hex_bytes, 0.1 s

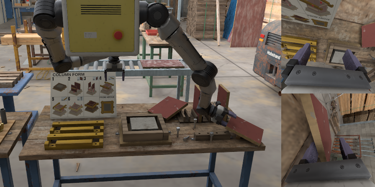R 532 740 1523, 90 38 -21, 35 -92 -16, 62. L -151 560 1721, 0 100 0, 100 0 10, 94. Camera 826, 1 36 93, 100 -2 0

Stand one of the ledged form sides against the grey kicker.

80180285D800800800572800800800800800800000
